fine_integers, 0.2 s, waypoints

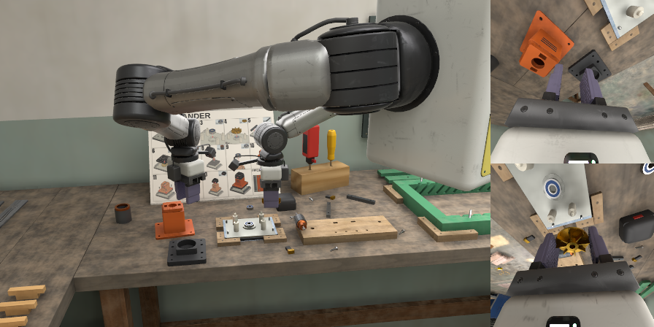R 514 13 89, -1 0 -100, 81 -58 -1, 51. L 606 217 119, 0 0 -100, -99 -17 0, 32. Base. Camera -354 673 564, 79 -52 -32, -56 -83 -2
51417,1266,8889,-27877,-14370,94,5123,60578,21711,11936,23992,-20241,22,3206,0,0,0

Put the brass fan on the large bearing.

53410,7407,5689,-26998,-15979,-81,4168,60541,21705,11848,24003,-20242,27,3206,5,-2,2
